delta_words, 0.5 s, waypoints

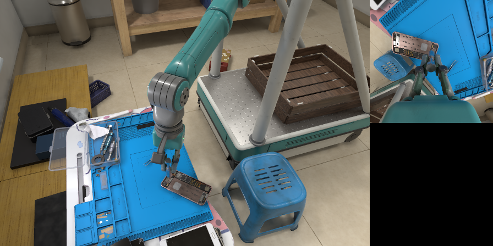R -39 592 404, -3 99 -14, -98 0 18, 14. Camera 673, 0 72 69, 100 -1 0

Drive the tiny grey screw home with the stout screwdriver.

R left 7 near 2 ccw 56 close 9
